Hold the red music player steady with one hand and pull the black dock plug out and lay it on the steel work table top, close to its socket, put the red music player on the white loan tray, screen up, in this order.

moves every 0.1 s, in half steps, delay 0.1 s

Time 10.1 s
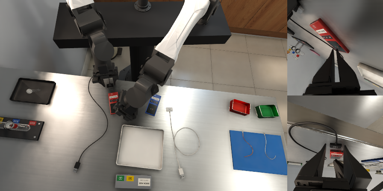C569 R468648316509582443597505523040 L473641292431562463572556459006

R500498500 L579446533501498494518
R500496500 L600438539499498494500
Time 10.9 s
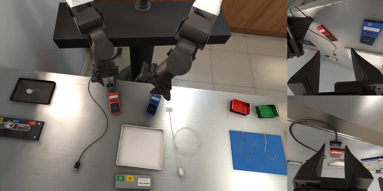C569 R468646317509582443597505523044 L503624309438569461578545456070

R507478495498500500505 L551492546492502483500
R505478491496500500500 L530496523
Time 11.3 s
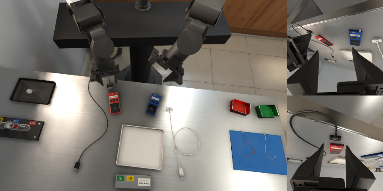C569 R469643316509581442597505523049 L512623318446573459581533452075

R510486481492498497503
R510492479492498499500 L502496500
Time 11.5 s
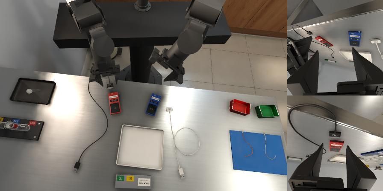C569 R469642314510581442597505523052 L512623319446574460581533452075

R511494475492500499503
R509498473492500499500
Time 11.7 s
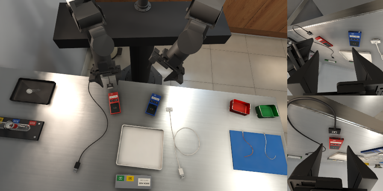C569 R470641313511579439597505523055 L512623319446574460581533452075

R511500473492498499500
R507500473492500499500
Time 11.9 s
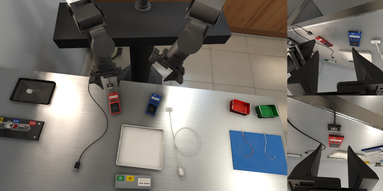C569 R471641310511577437597505523058 L512623319446574460581533452075

R511500475492500499504
R509500477494500499500
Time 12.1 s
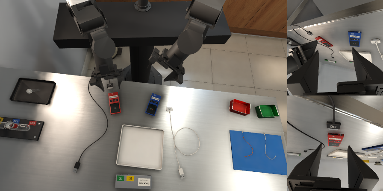C569 R472641308512576436597505523058 L512623319446574460581533452075

R503502476494500499500
R506502479
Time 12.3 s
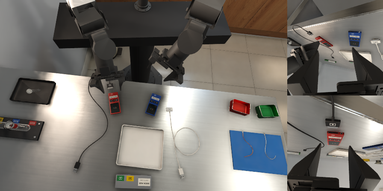C569 R472641306512575434597505523062 L512623319446574460581533452075

R504502478
R502502480
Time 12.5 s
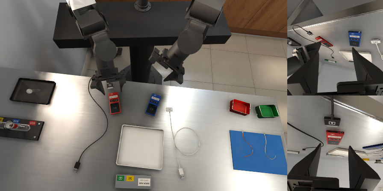C569 R473641305512574434597505523062 L512623319446574460581533452075

R500502482
R502502484
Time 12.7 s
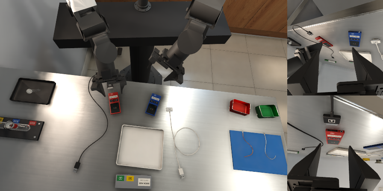C569 R473642303512574433597505523062 L512623319446574460581533452075

R504502486
R503502488
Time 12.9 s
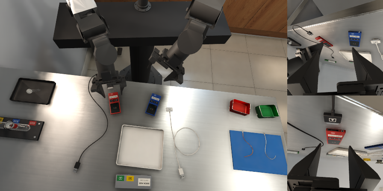C569 R473642302512574433597505523062 L512623319446574460581533452075

R501502490
hold
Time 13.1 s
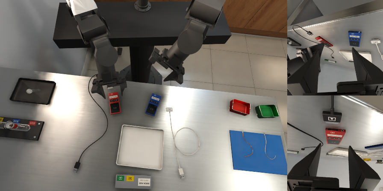C569 R474642301512574433597505523062 L512623319446574460581533452075

hold
hold
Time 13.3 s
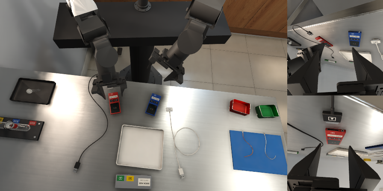C569 R474642301512574433597505523062 L512623319446574460581533452075

R502508482
R503518472498502500500
R503526472
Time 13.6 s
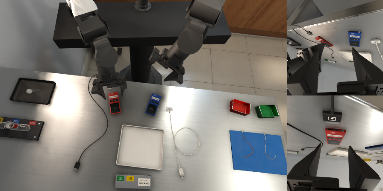C569 R474643300512574433597505523062 L512623319446574460581533452075

R502530484500502500496
R498530496502500500500
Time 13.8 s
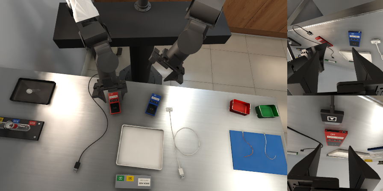C569 R474645298511573433597505522062 L512623319446574460581533452075

R496528504504500502500
R493520505504500502500
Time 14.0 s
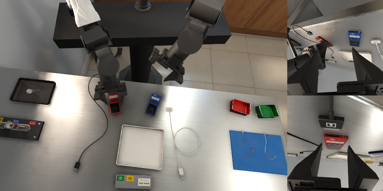C569 R474648297511574433597505522058 L512623319446574460581533452075

R493518505
R495518506504500502477
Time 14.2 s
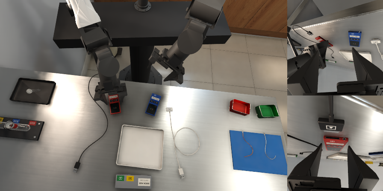C569 R474648297511574433597505522058 L512623319446574460581533452075

hold
hold
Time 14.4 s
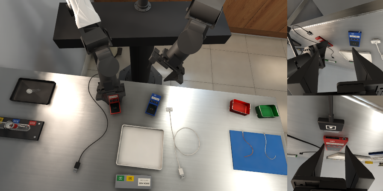C569 R475648297512574433597505522040 L512623319446574460581533452075

R491518505506500503493
hold
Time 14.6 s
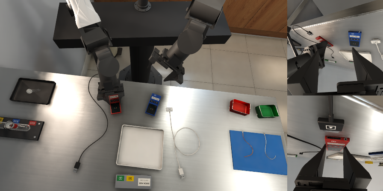C569 R474648297511574433597505522039 L512623319446574460581533452075

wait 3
R495504506
R498488502
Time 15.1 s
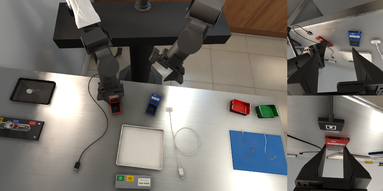C569 R474648297511574433597505522039 L512623319446574460581533452075

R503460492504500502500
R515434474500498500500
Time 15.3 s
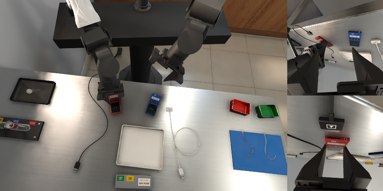C569 R474648297511575435597505522039 L512623319446574460581533452075

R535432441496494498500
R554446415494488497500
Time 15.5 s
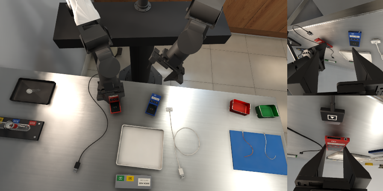C569 R475644296510577437597506523039 L512623319446574460581533452075

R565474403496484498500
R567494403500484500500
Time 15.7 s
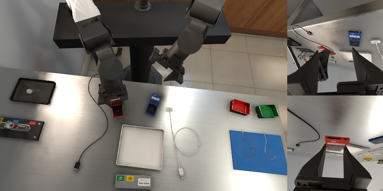C569 R478639291512575436597505525040 L512623319446574460581533452075

R567506409502484500506
R569508409500484500504
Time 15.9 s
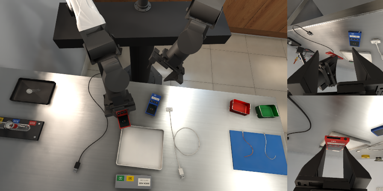C569 R486636279517575436595505531039 L512623319446574460581533452075

R566510411500484500500
R564512415498488498500
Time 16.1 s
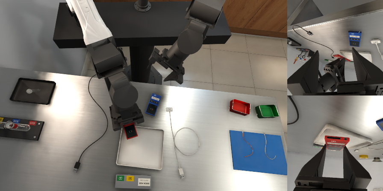C569 R490637273519575437594505534039 L512623319446574460581533452075

R552512433498492498500
R535510456498494500500
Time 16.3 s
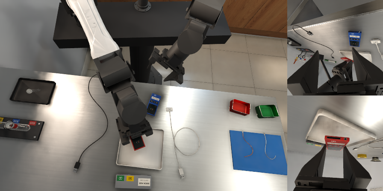C569 R496638264522575438592505539039 L512623319446574460581533452075

R521502476498496500500
hold
